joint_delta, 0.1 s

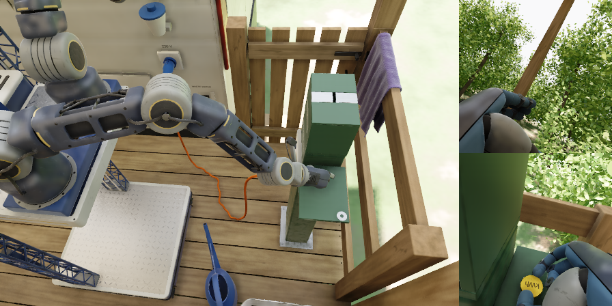R joints -20 80 -21 65 130 25 -71, 905 44 912, 13 56 -82, 97 -26 -2, 12, tips 14 21 91, 15 55 91, 5 37 55, -9 35 50. L joints 99 32 21 134 96 96 -94, 456 417 1320, 77 -64 6, -56 -71 -43, 81, tips 13 10 103, 18 -89 104, 3 -89 105, -11 -90 102. Torso joints 718. Camera 768 -418 1757, -14 51 -85, 99 12 -9

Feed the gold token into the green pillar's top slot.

R497496492507511513486496t500502498i501496498m500500500r500500500
